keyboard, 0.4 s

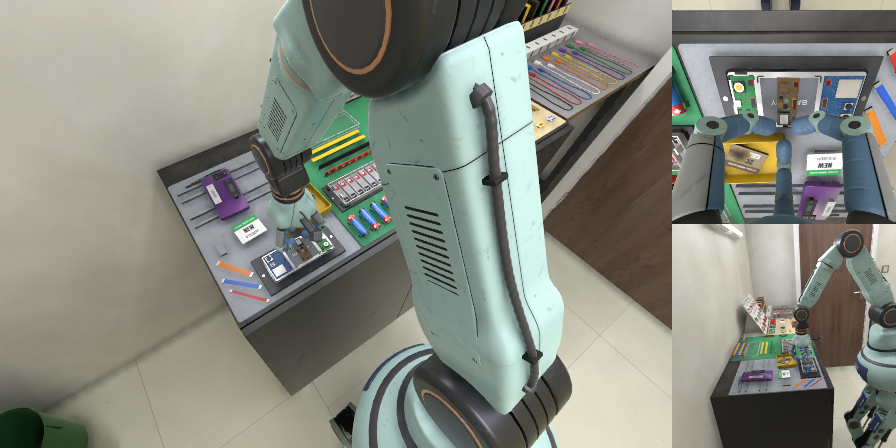R -86 604 387, 0 100 0, -100 0 -8, 20, tips 0 -18 133, 16 9 133, -16 9 132. Camera 643, 0 82 57, 100 0 0

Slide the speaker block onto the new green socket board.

> f12 e1 x1
